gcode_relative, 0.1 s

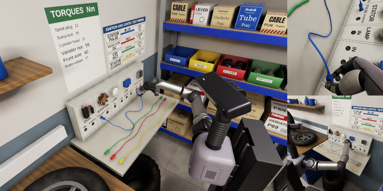R 515 -481 94, 17 -62 -77, 85 48 -19, 2, tips 13 30 104, 13 51 105, 6 38 53, -8 35 48. Base. Camera 234 553 810, 20 -80 -56, -97 -25 1

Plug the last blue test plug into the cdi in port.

G91 G1 X9.3 Y14.8 Z-0.4 A-0.4 B1.3 C5.4 S0.1
